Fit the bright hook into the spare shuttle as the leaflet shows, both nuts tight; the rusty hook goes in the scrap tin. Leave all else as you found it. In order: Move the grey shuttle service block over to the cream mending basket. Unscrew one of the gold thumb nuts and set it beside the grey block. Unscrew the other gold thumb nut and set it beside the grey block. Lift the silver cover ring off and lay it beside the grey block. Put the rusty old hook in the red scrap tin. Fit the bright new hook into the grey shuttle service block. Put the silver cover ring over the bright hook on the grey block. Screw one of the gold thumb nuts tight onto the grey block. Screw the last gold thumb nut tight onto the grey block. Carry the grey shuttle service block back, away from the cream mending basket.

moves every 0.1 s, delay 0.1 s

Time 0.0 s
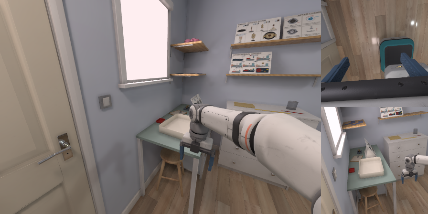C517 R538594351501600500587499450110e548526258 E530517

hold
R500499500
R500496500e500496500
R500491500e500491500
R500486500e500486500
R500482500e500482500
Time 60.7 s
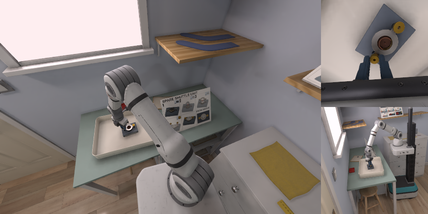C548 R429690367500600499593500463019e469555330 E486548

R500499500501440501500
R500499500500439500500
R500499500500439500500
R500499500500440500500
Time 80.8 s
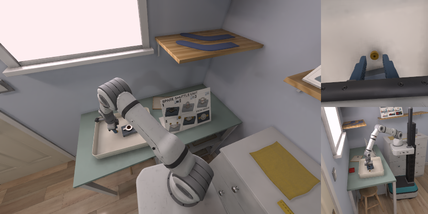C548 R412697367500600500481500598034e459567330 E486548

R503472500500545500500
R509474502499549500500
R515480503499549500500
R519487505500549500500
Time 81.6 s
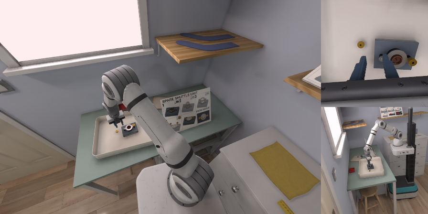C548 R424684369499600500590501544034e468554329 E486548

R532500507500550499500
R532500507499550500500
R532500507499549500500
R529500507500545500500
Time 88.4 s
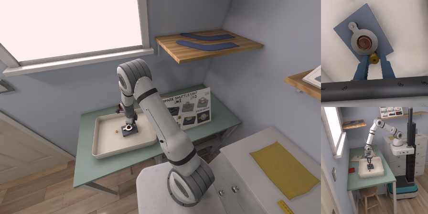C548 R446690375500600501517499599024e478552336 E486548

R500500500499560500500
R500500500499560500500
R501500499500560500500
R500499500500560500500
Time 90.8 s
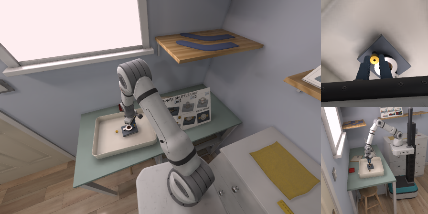C548 R447690375500600500473500404018e478552336 E486548

R500500500500440500500
R500500500500440500500
R500500500501440500500
R500500499501440500500
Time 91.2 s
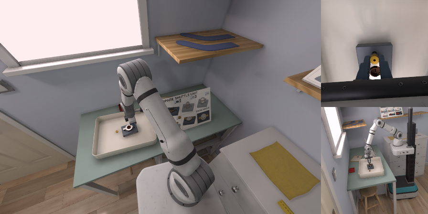C548 R446690375500600500551500414018e478552336 E486548

R500500499500440500500
R500500499500440500500
R500500499500440500500
R500500499500440500500
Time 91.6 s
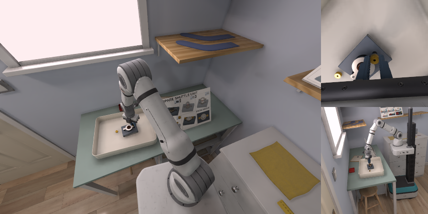C548 R446690375500600500598500480018e478552336 E486548

R500500499500440500500
R501500499500439500500
R501500499500439500500
R501500499500440499500
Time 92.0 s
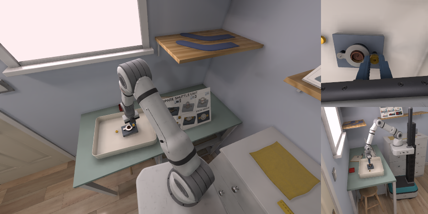C548 R446690375499600500580501560018e479552336 E486548

R501500500501440499500
R501500500501440500500
R501500500501440500500
R501500500500440500500
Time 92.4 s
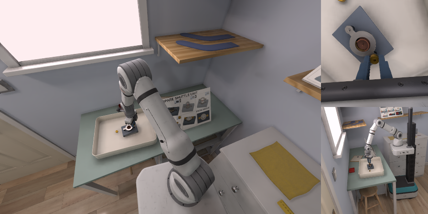C548 R446690375499600500510500600018e478552336 E486548

R501500500501440499500
R501500500501440500500
R501500500501439500500
R501500500500439500500
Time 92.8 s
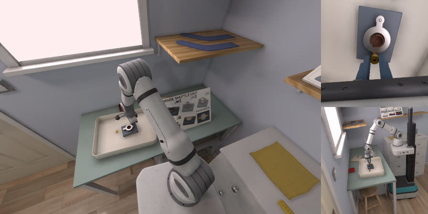C548 R446690375500600500433500574018e478552336 E486548

R501500500501440499500
R501500500501440500500
R501500500500440500500
R501500500500444500510
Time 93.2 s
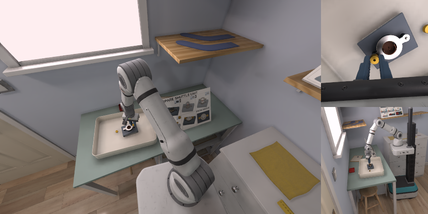C548 R447690375500600500400500499018e478552336 E486548

R500500500500463500507
R500501500500484500500
hold
R500500500
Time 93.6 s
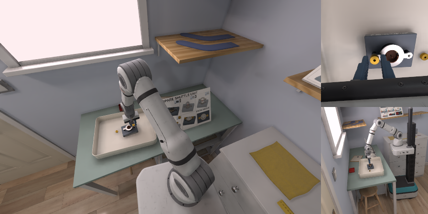C548 R447690374500600500410500457025e478552336 E486548

hold
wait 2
R500499500500523500500
R500499500500547500500
R500500500500559500500
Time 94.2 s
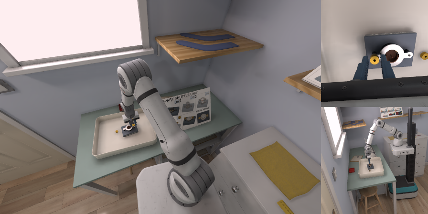C548 R447690375500600500406500466025e478552336 E486548

R500500500500560500500
R500500500500560500500
R500500500500560500500
R500500500500560500500
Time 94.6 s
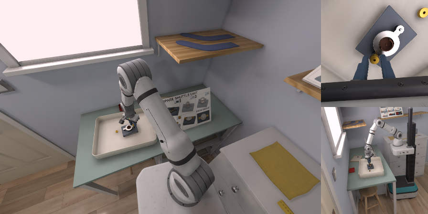C548 R447690375500600500411500546025e478552336 E486548

R500500500500560500500
R500499500500560500500
R500499500499561500500
R500500500499561500500
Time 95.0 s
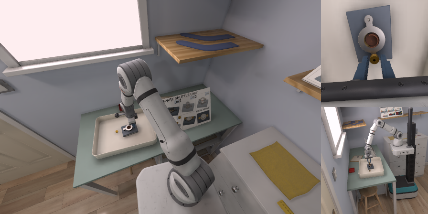C548 R447690375500600501475499597025e478552336 E486548

R500500500500560500500
R500500499500560500500
R500499499500560501500
R501500500500560501500
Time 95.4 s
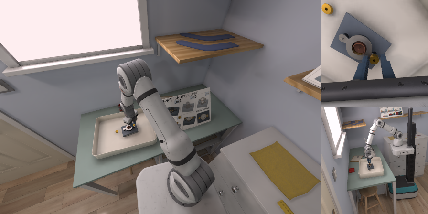C548 R446690375500600500555499583025e478552336 E486548

R501500500500560500500
R500500500499560500500
R499500500500560500500
R500500500500560500500
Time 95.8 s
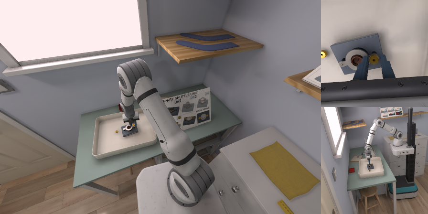C548 R447690375500600500599500515025e478552336 E486548

R500500499500560500500
R501499500500561501500
R500499500500561501500
R500499500500560500500
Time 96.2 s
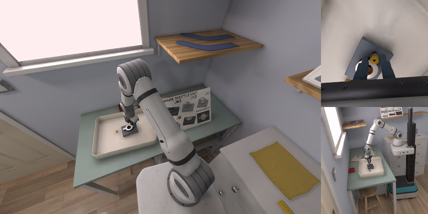C548 R447690375500600500577500437025e478552336 E486548

R500500500500560500500
R500500500500560500500
R500500500500556501500
R500500500500537500500
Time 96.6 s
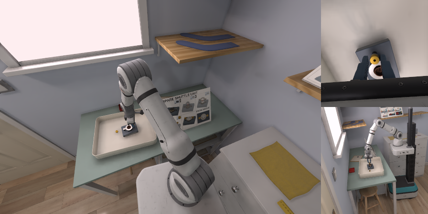C548 R447690375500600500495500400025e478552336 E486548

R500500500500516500500
hold
R500500499500500500488
R500500499500499500500
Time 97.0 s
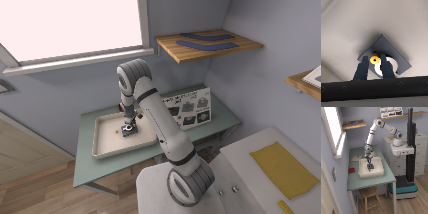C548 R447690375500600500472500404025e478552336 E486548

hold
R500499500
hold
hold
R500499500500500500493
R500499500500500500504
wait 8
R500498500500477500500
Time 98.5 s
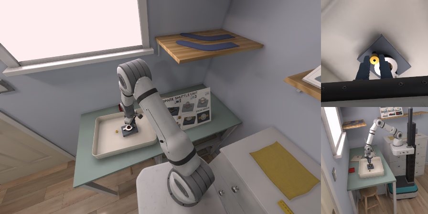C548 R447690375500600500472500404018e478552336 E486548

R500498500500454500500
R500498500500441500500
R500498500500440500500
R500498500500440500500
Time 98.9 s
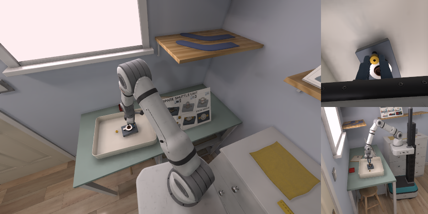C548 R447690374500600500522500402018e478552336 E486548

R500498500500440500500
R500498500500440500500
R500498500500439500500
R500498500501439500500
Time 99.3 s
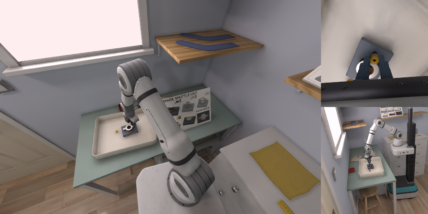C548 R447690374500600500587500451018e478552336 E486548

R500498500501440500500
R501498500500440500500
R501498500500440500500
R501498500500440500500
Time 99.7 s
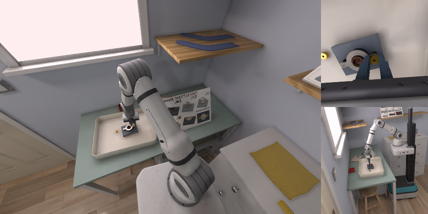C548 R447690374500600500595500532018e478552336 E486548

R501498500501440500500
R501498500501439500500
R501498500501439500500
R501498500501440499500
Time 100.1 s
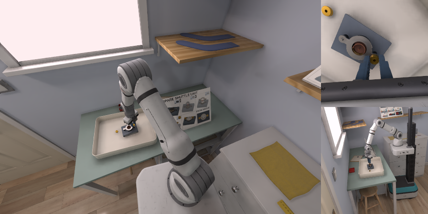C548 R447690374499600500540500592018e479552336 E486548

R501498500501440499500
R501498500500440499500
R501498500500440500500
R501498500500440500500
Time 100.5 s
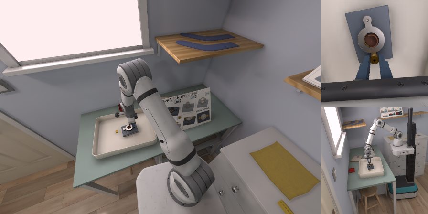C548 R447690375500600500459500591018e479552336 E486548

R501498500501440500500
R501498500501440500500
R501498500501439500500
R501498500500439500500
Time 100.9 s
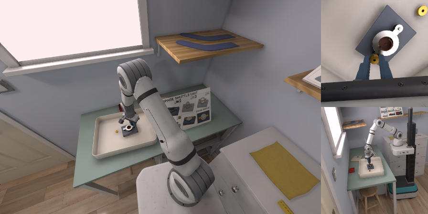C548 R447690375500600500405500531018e479552336 E486548

R501498500500444500510
R501498500500463500507
hold
hold
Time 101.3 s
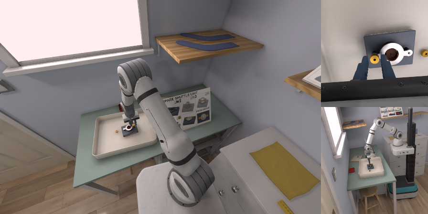C548 R447690375500600500409500460025e479552336 E486548

R500501500
hold
hold
hold
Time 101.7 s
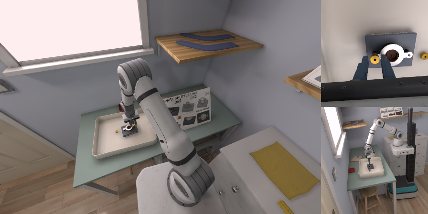C548 R447690375500600500409500458025e479552336 E486548

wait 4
R500500499500523500500
R500500499500546500500
R500500500500559500500
R500500500500560500500
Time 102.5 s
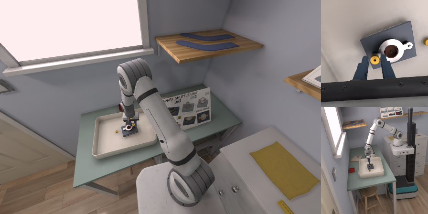C548 R447690374500600500400500496025e479552336 E486548

R500500500500560500500
R500500500500560500500
R500499500500560500500
R500500500500560500500
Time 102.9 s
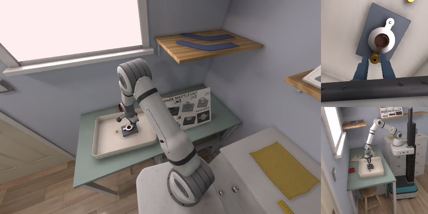C548 R447690375500600500430500571025e479552336 E486548

R500500500500560500500
R500500500500560500500
R500499500500560500500
R500499500499560501500
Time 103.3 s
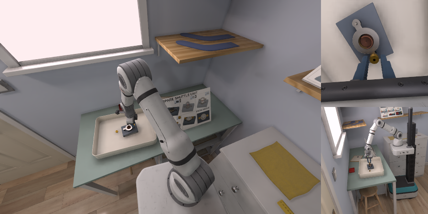C548 R447690375500600501506499600025e478552336 E486548

R500500500500561501500
R500500500500561500500
R500500499500560500500
R500500499499560500500
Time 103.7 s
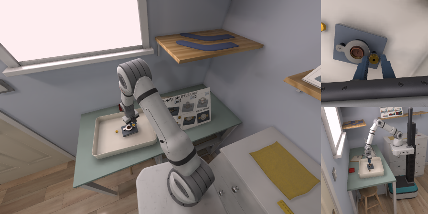C548 R447690375500600501578499562025e478552336 E486548

R500500500499560501500
R500500500500560501500
R500500500500560500500
R500499499500560500500
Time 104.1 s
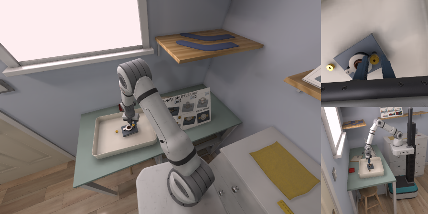C548 R447690375500600500596500474025e478552336 E486548

R500500500500560500500
R500500500500560500500
R500500500500560500500
R500499500500560501500
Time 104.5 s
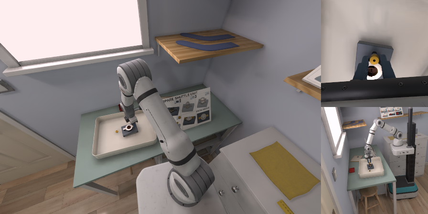C548 R447690375500600500554500416025e478552336 E486548

R500500499500560501500
R500500500500557500500
R500500500500537500500
R500499500500516500500
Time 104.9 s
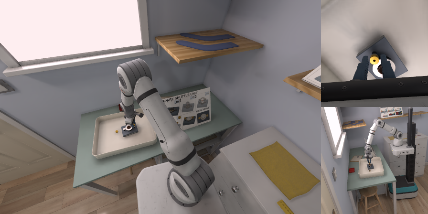C548 R447690375500600500475500403025e478552336 E486548

hold
R500500500500500500487
hold
hold
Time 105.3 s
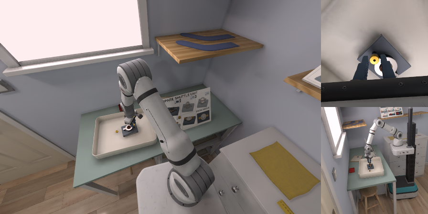C548 R447690375500600500472500404025e478552336 E486548

hold
hold
hold
R500499500500500500493
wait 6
R500499500500477500500
R500499500500453500500
